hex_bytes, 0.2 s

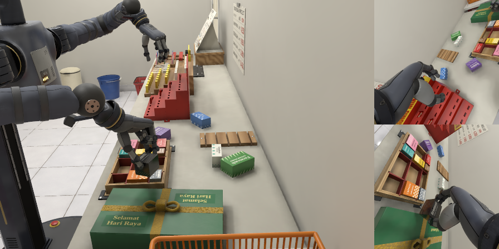R -124 406 762, 36 92 -16, 40 0 91, 43, tips 15 17 124, 23 76 125, 6 76 125, -10 43 56, -22 41 51. L -140 263 1330, 0 100 0, -87 0 50, 45, tips 15 -17 124, 24 -77 125, 6 -77 125, -10 -40 66, -21 -40 60. Base. Camera 535, -2 38 92, 100 4 0

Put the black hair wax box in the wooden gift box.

9C385374875A800677B4380080080080080080080080080080080080080080080080080080080080080086F800800800800800800800800800800800800800800800800800800
